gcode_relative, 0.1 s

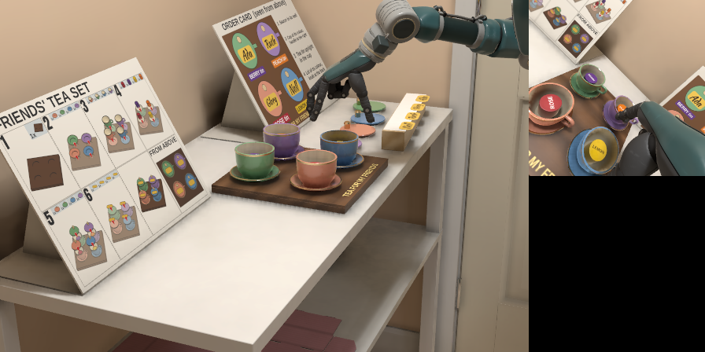R 417 -247 903, 0 -1 -100, 100 0 0, 96, tips 15 -12 123, 24 102 126, 6 107 126, -10 40 66, -21 39 59. Base. Camera 141 1422 1433, 24 -90 -36, -97 -25 -2

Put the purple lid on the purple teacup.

G91 G1 X0.8 Y-5.2 Z-0.8 A0.0 B0.0 C-0.3 S96.0
M100 (thumb) 0.0 2.5 0.5
M100 (index) -0.2 -2.5 0.8
M100 (middle) 0.0 -2.2 0.0
